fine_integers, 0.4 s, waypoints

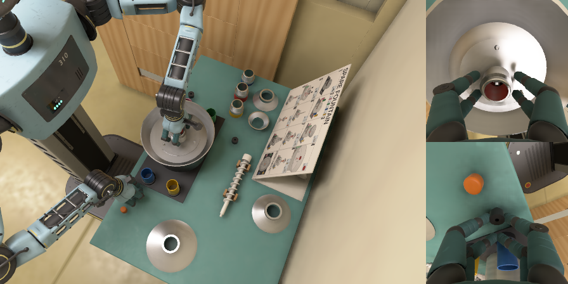R 312 -108 29, 15 27 -95, -87 50 0, 18, tips 19 -17 130, 19 17 131, -19 6 127, -19 -6 127. L 375 112 142, -1 1 -100, 0 -100 -1, 55, tips 18 35 131, 19 -35 131, -19 -35 131, -19 35 131. Base. Camera 672 -285 1143, -16 38 -91, 91 42 1
31174,-10753,2870,-14369,24733,2316,1841,1854,-1716,13013,1857,1745,13077,-1857,629,12663,-1857,-577,12682,37480,11184,14158,-31282,-30,105,5460,1821,3536,13108,1857,-3544,13108,-1857,-3511,13093,-1857,3505,13069,0,0,0

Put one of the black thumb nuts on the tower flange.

32333,-9775,10500,-14293,24802,2397,446,1854,-544,12530,1857,-260,12269,-1857,-34,12368,-1857,-1,12318,36761,13643,19505,-31613,-2341,-73,5483,1816,3530,13112,1857,-3521,13112,-1857,-3488,13096,-1857,3512,13073,-3,-51,-1
